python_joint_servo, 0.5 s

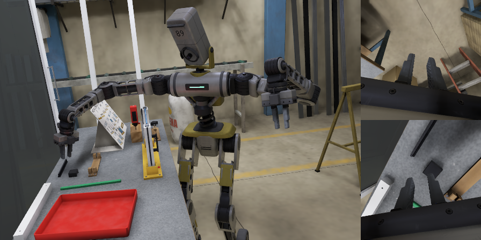R joints 74 81 -86 75 -102 74 102, 404 -610 857, 6 -21 -98, -96 25 -12, 26. L joints 72 69 -43 106 77 -115 7, 424 402 1062, 21 14 -97, 32 92 20, 24. Torso joints 382. Base. Camera 1492 423 1436, -89 -34 -31, -33 94 -8
right.servo_j([1.299, 1.416, -1.503, 1.303, -1.773, 1.285, 1.774])
right.gripper.move(0.026)
left.servo_j([1.262, 1.212, -0.743, 1.846, 1.352, -2.005, 0.126])
left.gripper.move(0.024)
torso.move(0.382)
base.move(0.000, 0.000, 0.000)

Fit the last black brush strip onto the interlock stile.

right.servo_j([1.256, 1.306, -1.508, 1.116, -1.821, 1.290, 2.096])
